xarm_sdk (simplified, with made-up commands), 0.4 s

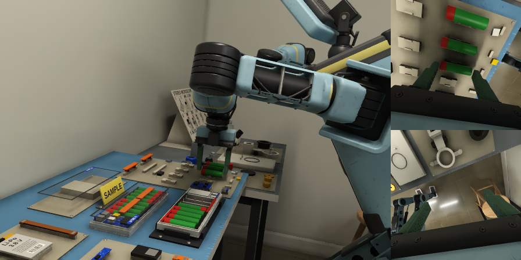R 305 -546 205, 0 0 -100, 0 -100 0, 110. L 431 152 35, 0 0 -100, -98 -18 0, 70. Base. Camera 80 1151 341, 38 -91 -18, -91 -40 9
right.set_servo_cartesian([304.7, -545.7, 204.9, 180.0, 0.0, 0.0])
right.set_gripper_position(850)
left.set_servo_cartesian([430.9, 151.7, 34.9, -179.9, 0.1, -79.6])
left.set_gripper_position(538)
base.move(0.0, 0.0, 0.0)

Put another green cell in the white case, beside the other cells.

left.set_servo_cartesian([430.9, 151.7, 41.8, -179.9, 0.1, -77.6])
left.set_gripper_position(456)
base.move(0.1, 0.0, 0.0)
